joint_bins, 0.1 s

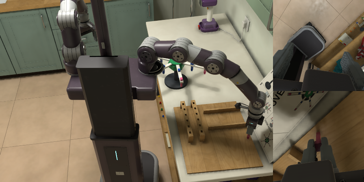R joints 108 78 11 46 0 45 6, -108 -693 71, 0 0 -100, -91 41 0, 13. L joints 5 13 32 101 0 34 35, 411 219 274, 0 0 -100, 64 -77 0, 94. Torso joints 838. Base. Camera -1192 -292 1363, 73 11 -68, 8 -99 -7

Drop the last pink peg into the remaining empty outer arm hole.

128 124 129 132 128 127 127 0 128 128 128 128 128 128 128 255 128 128 128 128
